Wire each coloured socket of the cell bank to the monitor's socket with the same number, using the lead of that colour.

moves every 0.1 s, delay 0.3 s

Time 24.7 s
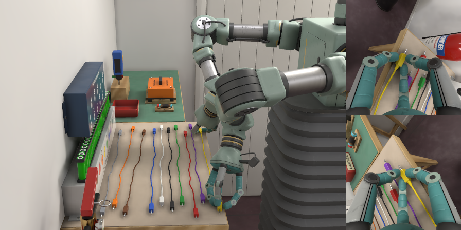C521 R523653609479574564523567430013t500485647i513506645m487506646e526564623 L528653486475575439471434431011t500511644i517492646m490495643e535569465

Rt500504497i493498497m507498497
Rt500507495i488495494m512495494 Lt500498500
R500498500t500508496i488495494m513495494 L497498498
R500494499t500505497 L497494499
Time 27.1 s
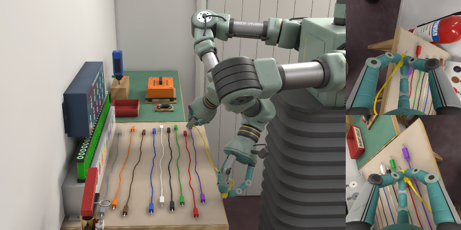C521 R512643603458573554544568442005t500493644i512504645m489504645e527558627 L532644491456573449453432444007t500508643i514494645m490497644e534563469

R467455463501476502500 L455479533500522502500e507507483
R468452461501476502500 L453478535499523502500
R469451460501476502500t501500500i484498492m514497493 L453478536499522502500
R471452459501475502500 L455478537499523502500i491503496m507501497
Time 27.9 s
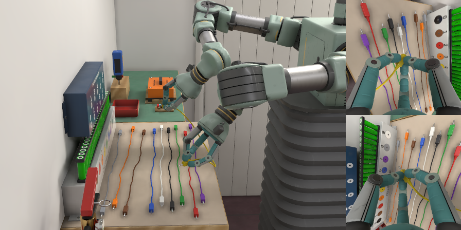C521 R490614578433570524565571475005t500493644i512505645m489505645e529550630 L504632513434571476434430474007t500508643i514494645m490497644e536565462

R473458453501475502500 L454486543500524502500
R469465452501475502500 L452492543500523502500i488504494
R465474454501477502500m514497492 L449499541500522502500
R460493462501481501500 L447512535500517501500
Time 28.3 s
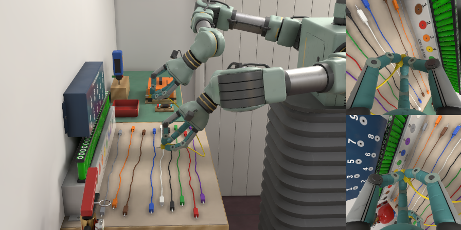C521 R481600562428569505569572494005t500493644i512504645m489505645e529549628 L489626527429570493430429492006t500507642i513494645m490497643e536566464

R457511471500487501500 L448525527500512501500
R457526482 L453533517i488503494
R461532489 L460535511m509501496
R469529494 L469530506
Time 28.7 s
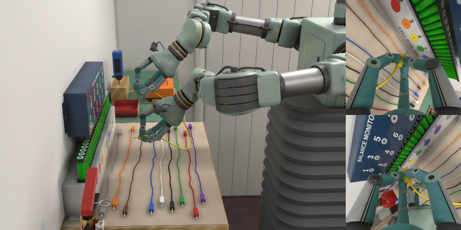C521 R468595548428568489568573511005t500493644i512504645m489505645e527554623 L471628539429570507431428507005t500507642i513494645m490497643e533571470

R477523496 L478523504t500499500
R488514498i483499491 L488514502
R495506499 Lt500501500i490502495m507500497
Rm514497493 Lt500502501i492501497m505499499
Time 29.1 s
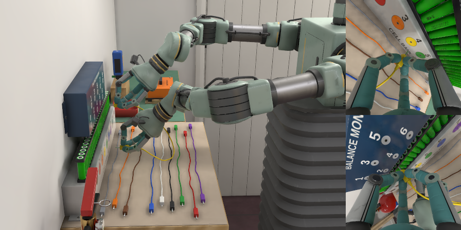C521 R456605545428568487567573512005t500493644i512504645m489505645e525563617 L459639542429569509431428508006t500507643i513494645m490497643e532579476

Ri484499492
Li493501497m506499498
L501499500t500501500i495502497m503499499
R499499501 L499499501t500502501i496501498m502498500
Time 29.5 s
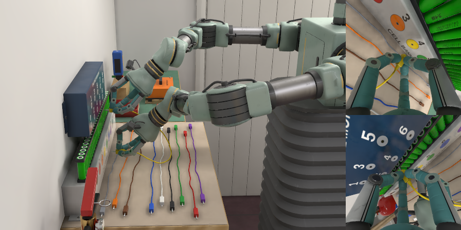C521 R454607545428568487567574512005t500493644i511505645m489505645e525565617 L457641542428569509431428508007t500509643i513493645m489497644e532580477

R496498502500500501500 L496499501500500501500
R492497502 L493498501500499501500t500501500i494502498m503500499
R490497502500501501500 L491498500500499502500t500498499i493503497m505501498
R490497502 L491498500t500497499i492503496m507502497
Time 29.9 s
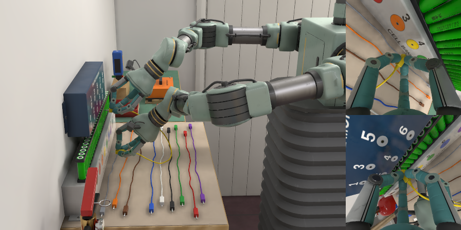C521 R453607545427568487566574512006t500492644i511505645m489505645e525565616 L456641542428569509432428508010t500511644i514494645m488495645e532580478

R492498501 L492499500500499501500t500497498i491504495m508502496
R494498500 L493498500t500497498i490504494m509503495
R494498500i484498492 L494498501t500501500i494502497m505500498
R496498500500500501500 L496498500t500501501i493501497
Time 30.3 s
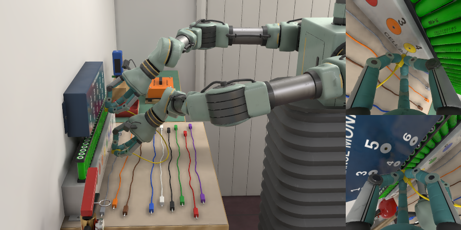C521 R449607545427567488566574511006t500492644i511505645m489505645e525565615 L453641542427568509432427508007t500508643i513495645m489497644e531581479

L498498500
R500499501m515498493
hold
Lt500501501i495501498m504499499
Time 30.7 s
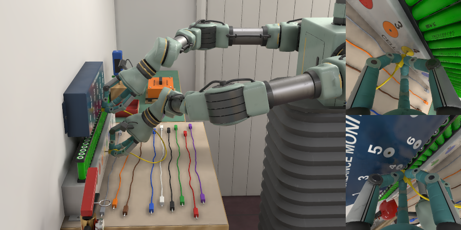C521 R448606545427567488566574511006t500492644i511505645m489505645e525565614 L451641542427568508432427507007t500509643i513494645m489497644e531581481

Li494502497m505500498
Lt500499499i493503496m507501497
Rt500501499i481496489m518495490 Lt500496497i489505494m510503495
R500499500t500504498i478495487m521494488 L500499500t500491495i484508490m515506491
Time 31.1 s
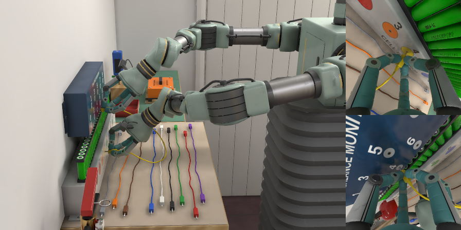C521 R448606545426567488566575511006t500492644i511505645m489505645e525566614 L451641542427568508432427507008t500510644i513494645m488496644e531580481

R498499500i477495486m521494487 L498499500t500497498i489505494m510503495
R497499500 L497499500i488505494m511502495
R495499501 L495499500t500497499i486506493m513503494
R494499501i478495487 L493499499t500495498i484507491m515504492
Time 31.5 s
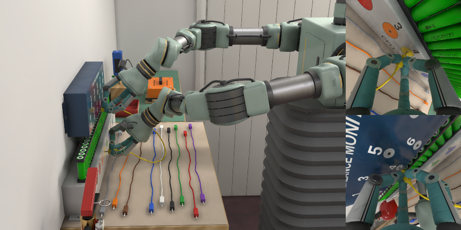C521 R447606545426567488566575511004t500494644i511505645m489505645e525566614 L451641542427568508432427507005t500507642i512494644m489497643e531580481

R493499501 L492499499i483508490m516505491
R494500500 Lt500495497
hold
Lt500496498
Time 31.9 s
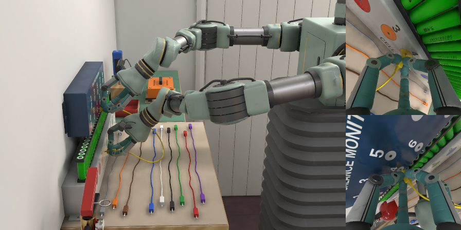C521 R446606545427567488566574511004t500494643i511505645m489505644e525566613 L450641542427568508432427507004t500506642i512494644m489497643e531580482

R497500501 Lt500497498
Rt500501499m521494488
Lm516504491
hold
R498500501t500501500i488497494m511497495 Lt500498499i491505495m509502496
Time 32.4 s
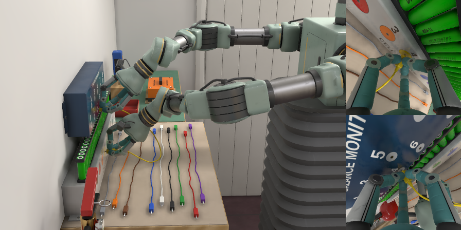C521 R446606545427567488566574511004t500494643i511506645m489506644e525566613 L449641542427568508432427507004t500505641i512494644m489497643e531580482

R500499500t500500501i499500500m501500500 L499499500t500500501i499500500m500500501
Rt500498500i501501500m499501500 L500499500t500502500i501499500m499499500
R501499500t500496500i502501500m498501500 Lt500503500i502499500m498499500
Rt500496500i502501500m498501500
hold
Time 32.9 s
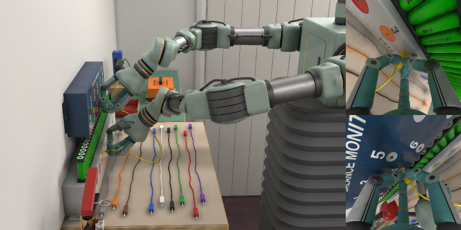C521 R445606545427567488566574511007t500494643i512507645m487506645e525566613 L449641542427568508432427507006t500506642i513493645m488497644e531580482

L503497500
Rt500496501m499501500
R504499500500501503500t500494502i501501501m499501501 L504499500500499504500
R506501500499503510500t500493502i502501501m499501501 L507501500500497510500i499501500
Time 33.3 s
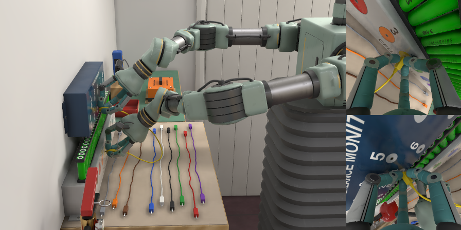C521 R445606545426567488566575511012t500490643i514508645m485507645e525566613 L449641542427568508432427507010t500508642i514492645m486496644e531580482

R510503500498504516500t500495502i502502501m499501501 L510504501501495516500
R512504500498505520500 L512504501501494520500
R512504501498505521500t500498501 L512503501501494522500
R512504501498506521500m499501500 L512502502501494523500
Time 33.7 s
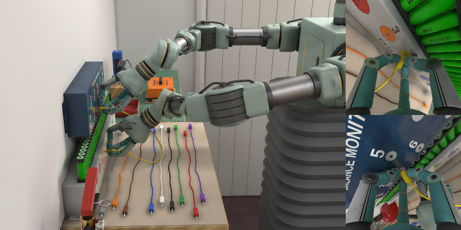C521 R447607545419558490557582509020t500482646i516509646m484508646e525568614 L450641542420559506441420505009t500508642i514493645m486496644e532584481

R512503500498506521500 L512503501501494523500
R512504500498506522500 L512503502501494523500
R511503499498504518500 L510502501501495519500m501500500
L507501501
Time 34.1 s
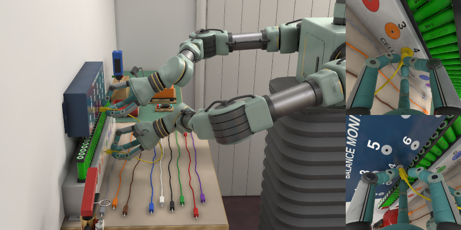C521 R449608546408540494540592504022t500481647i516509646m484509646e526576616 L453642542408540501460408501009t500508642i513493645m486496644e535596481

R504499500499501505500 Lt500505502i501499501m500498501
Lt500507503i502498501m498497501
Rt500505500i496498500m504498500 Lt500504505i499500502m501498503
Lt500502503i498501501
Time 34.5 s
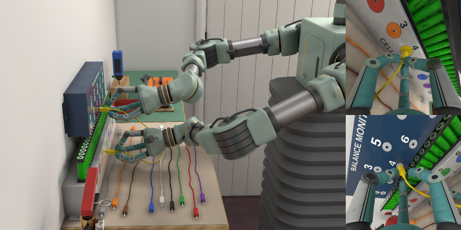C521 R452608545403525496525597501022t500481647i516509646m483509646e527583615 L455642542403525497475403499010t500509642i513493645m487495644e538604483

Rt500505500i496498500 Lt500498502i497502501m503500501
Rt500505500i496497500m504498500 Lt500496500i496502500m505502500
Rt500504500i496497500m504498500 Lt500497499i496503498m505503498
Rm504498500 Lt500486493i482510489m519511489
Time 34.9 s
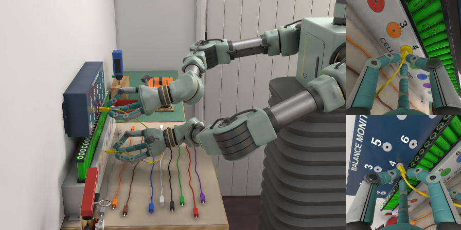C521 R452608545403525497525597501014t500486647i513508647m486508646e527583615 L455643542403525497475403499013t500514647i513493647m488493647e538604483

Rt500504498i496498498m504498498 Lt500497498i495503497m505503497
Rt500506497i493496496m506497496 Lt500492496i487506493m513506492
Rt500506497i493496496m506496496 Lt500486492i479511486m520511485
Rt500505498i492496496m506496497 Lt500485491i478512484m522512484
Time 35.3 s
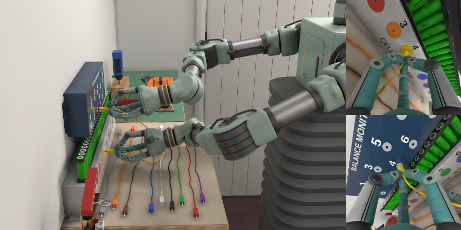C521 R452608546403525497525597501005t500490646i510505647m491505646e527583615 L455643542403525497475403499001t500507644i509496645m492497645e538604483

R500498500t500506497i491495495m507496496 L500499500t500486492i479511485m521511485
R498499500i490495494m508495495 L498499500i480511486m520510486
R496499500t500507497i490494494m509495495 L496500499t500487492i480510486
R493499501t500507496i489494493m510494494 L493499498t500488493i481510487m519509487
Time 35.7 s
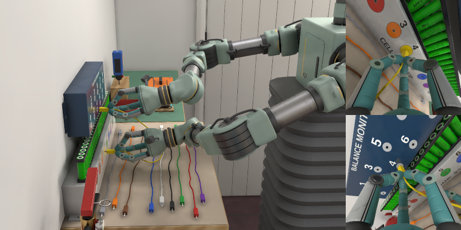C521 R452608546403525497525597501002t500492645i508505646m491505645e527583615 L455642542403525497475403499000t500507644i508496645m493497645e538604483

R491499502t500507496i488493492m511494493 L490498498m518509487
R488499503t500508496i487492492m512493493 L488498497t500489494i482510488m518509488
R487499503t500508496i486492491m513493492 L486498497
R485499503t500509495i485491490m514492491 L486498497
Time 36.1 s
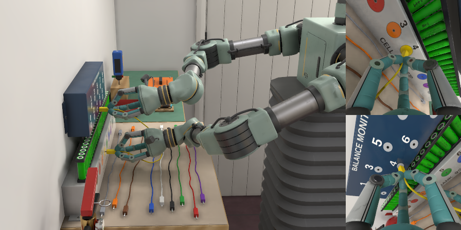C521 R451608545403524496524597501000t500494644i508505645m492504645e527583614 L455642542403525497475403499000t500506644i508496645m493497645e538604483

R487499503m515492491 L487498496
Rt500509495 L487498496500499501500t500490494i482509489m517509489
Ri484490490 Li483509489
hold
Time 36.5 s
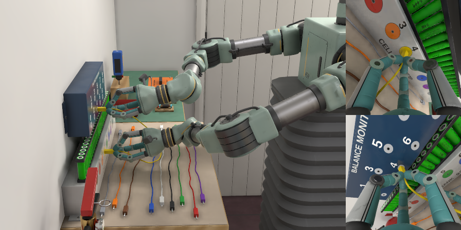C521 R450608545403525496525597501000t500495644i508505645m492505645e527582614 L454642542403525497475403499000t500506644i509496645m493497645e537603484

Rt500510495m516491490 Lm517509489
hold
R489500503 L488498497t500490494i482510488
R495500502t500505497i489492493m511493493 L494499498t500494496i487507492m512506492e498496501
R501499500t500496500i498498498m502498498 L500499499t500503500i497501498m502500498
R502499500t500489502i506502501m495503501 L501499500t500510502i505497501m494495501
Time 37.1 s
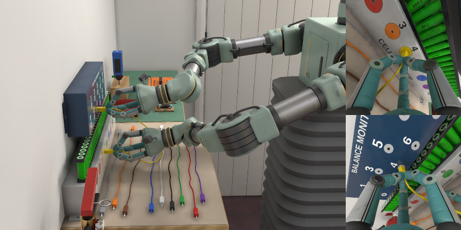C521 R450608545403525496525597501000t500495644i508506645m492505645e526582614 L454642542403525497475403499000t500506644i509496645m493497645e537603484

Rt500488503i507504502m494504502 Lt500511503i506496502m493494502
R503498500500500501500t500488503i507504502m493505502 L502498500t500510503i506495502m492494503
Rt500492501i506503501m494504501 L505496500t500508502i506496501m494496501
R510495500t500495500i505503500m495503500 L509495500i505497500m495497500
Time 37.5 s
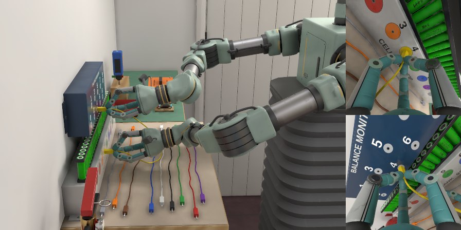C521 R449608545403525497525597501011t500486646i512507646m488507645e526583614 L453643542403525497475403499011t500514645i512494646m489493645e537603484

R512494501500500500500t500498500 L512494500500500500500t500502500m497499500
R514491501500500497500 L514492500500500497500
R515487501500500493500 L515487501500500493500
R519479500500500488500 L519480501500500488500
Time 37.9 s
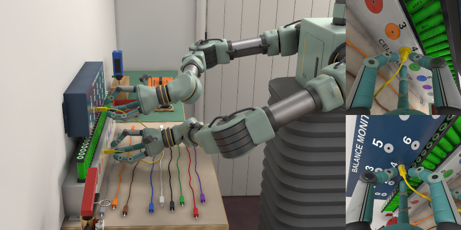C521 R452607545403524496524597501026t500479647i518510646m482511646e527583615 L455642542403524497476403499026t500522647i518490646m482489646e537603483

R524473501501500484500 L524473501501500484500
R532467503501501480500 L531466500501500480500
R538464506501502478500 L538462498501499478500e493471488
R542469517499506478500e499464506 L542462491501495478500e494472489
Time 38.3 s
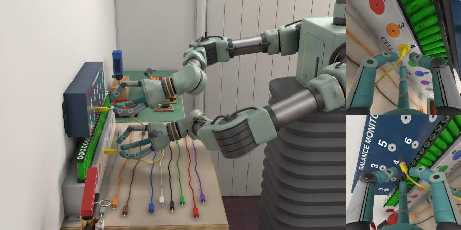C521 R457603546406535496535594501027t500479647i519511646m481511646e526579616 L461637542406535497465406498027t500521647i519489646m482490647e537600479

R543479529499511480500e500464511 L545467484502491480500e496478491
R541492542498517483500 L543475476502486483500e498484491
R538503550498520486500 L541482471502484486500e499486492
R535512555498523489500 L538489468502481490500e499486492
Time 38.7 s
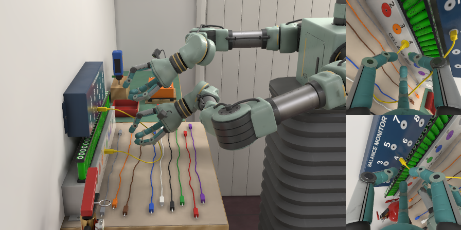C521 R470593550417556501556583498027t500479647i519511646m481511646e526567619 L474626540418556494444417495027t500521647i519489646m482490647e535591475

R534518557498524492500 L536493467502480492500e499483490
R533522557498525494500 L534497466502479494500e498476492
R532525557498526495500 L533500467501480495500e497466491
R532527556499526496500 L532502466501479497500e496455493
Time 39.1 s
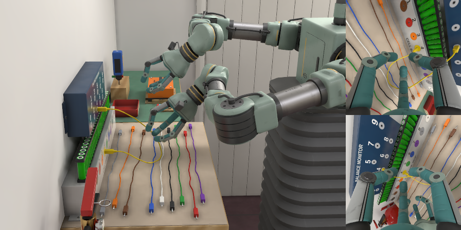C521 R482596567428567517565574483027t500479647i519511646m481511646e527558627 L487622530428567482435426481027t500521647i519489646m482490647e535586471

R532529555499525497500 L532504467501479497500
R533530553499525497500 L533505467501479498500
R534530552499525498500 L533506469501479497500
R536531550499525498500 L534507470501480497500
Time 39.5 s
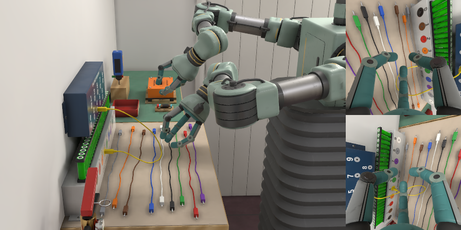C521 R492605586438570535560571463027t500479647i519511646m481511646e530551634 L498623518437571468438429465027t500521647i519489646m482490647e534573468

R537533548499524498500 L534509471501480497500
R537536545499524498500 L535512473500480498500
R537539542499523498500e502516515 L534515474500480498500
R533544538499522498500e500526514 L531523478500482498500e500504500
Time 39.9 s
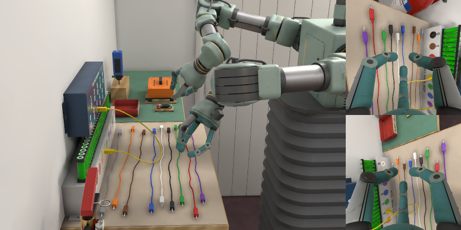C521 R504616604451572549549569447027t500479647i519511646m481511646e533548640 L509626508448573456446432451027t500521647i519489646m482490647e534562468

R528549532499518498500e500535513 L526530481501485498500e499519497
R516552521500512498500e498542508 L516540488501490498500e500536496
R506551511500506499500e498546504 L505544493
R496542504 L495540497500498500500
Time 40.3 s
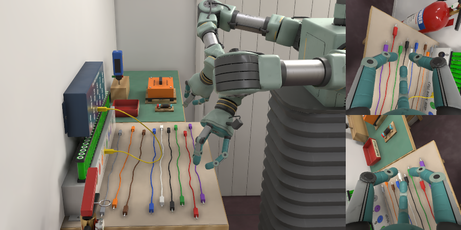C521 R515630617466574559536567435027t500479647i519511646m481511646e533554644 L519633500460574446456433440027t500521647i519489646m482490647e534561468

R491531502 L491532498
R492521501 L492522499
R496515501 L496516498
R502511500 L500511498500499500500
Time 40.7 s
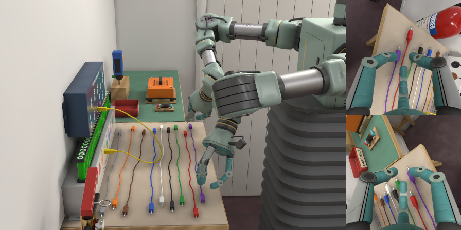C521 R515646620471574560533567434027t500479647i519511646m481511646e533567645 L519647498463575444458433438027t500521647i519489646m482490647e534574468

R507507500 L503507499500498500500
R511504499 L505504500500497500500
R513502498 L506501501500496500500
R512500496 L507500501500495500500
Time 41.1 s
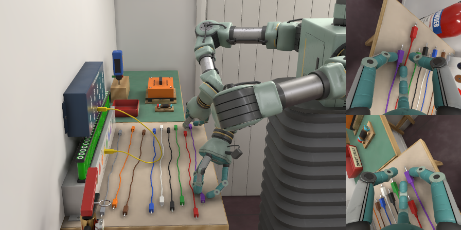C521 R514650620470574560533567434027t500479647i519511646m481511646e533572645 L518651498464574444459433438027t500521647i519489646m482490647e535578467

R511500493 L508499501500495500500
R509500492 L508499500500495500500i500499501m501498500
R507500492 L507499500500495500500
R501499494
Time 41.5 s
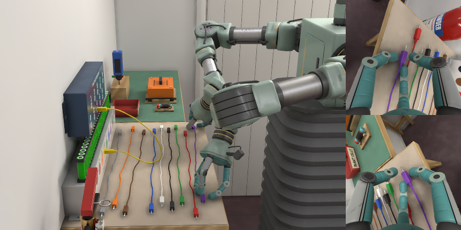C521 R518651619470574560533567433027t500479647i519511646m481511646e532571644 L520652498466574442462433436026t500521647i518490646m481491646e534578469

R497499496 L503498501
R496498498 Li501498501m500497501
hold
L501499500
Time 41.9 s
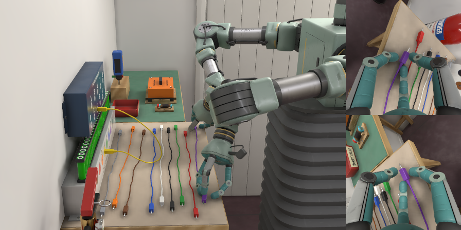C521 R519652617470574560533567434027t500479647i519511646m481511646e531571641 L521652498469574441465433434025t500521647i518490646m482490646e533576471

Li501498500
Lm500498500
hold
R501499500
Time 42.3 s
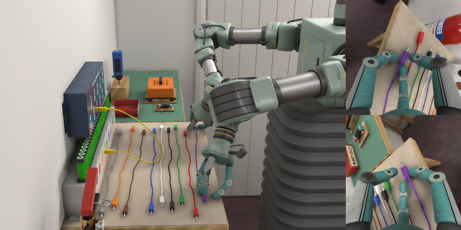C521 R518652617470574560533567433027t500479647i519511646m481511646e531571641 L521652498469574441465433434026t500521647i518490647m482489647e533576471

hold
hold
R501499500500502500500 L501499499501499500500i501498501m499498501
R501499500500503500500 L500499499501497500500
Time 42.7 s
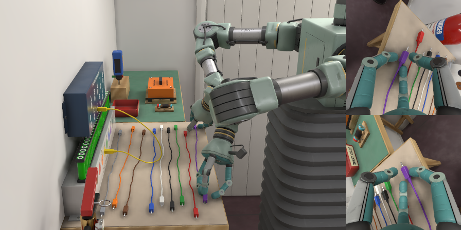C521 R518652617470574560533567433027t500479647i519511646m481511646e531571641 L521652498469574441465433434026t500521647i518489646m482489646e533576471

R501498500500504500500 L500499499500496500500
R501498500500504500500 L499499500500495500500
R501498500500504500500e500502500 L499499500500495500500
R501498500500504500500e500503499 L499499500500494500500
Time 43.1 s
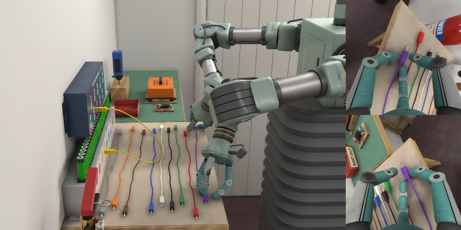C521 R518652617472574561531567433027t500479647i519511646m481511646e531571641 L521652498470575441466434433027t500521647i518489647m482489647e533576471

R501499500500504500500 L499499499500494500500
R501499500500504500500 L499499499500495500500m498499501
R501499500500504500500 L499499499500495500500i500499500
R501498500500504500500 L499499500500495500500m498499500
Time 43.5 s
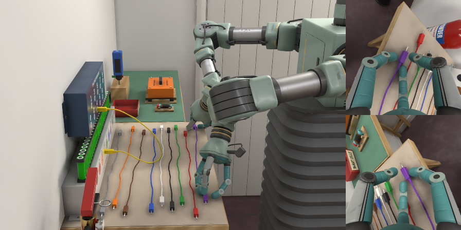C521 R518651618475574562528567431027t500479647i519511646m481511646e531571641 L521652498474575439471434431027t500521647i519489647m482489647e533575472

R502498500500504500500 L499499500500495501500
R501498501500504500500 L499499499500495501500
R501499503 L500500495500496500500
R501500505t500504500i497498500m503498500 L500500492500497500500t500495500i496502500m502502501e503505493
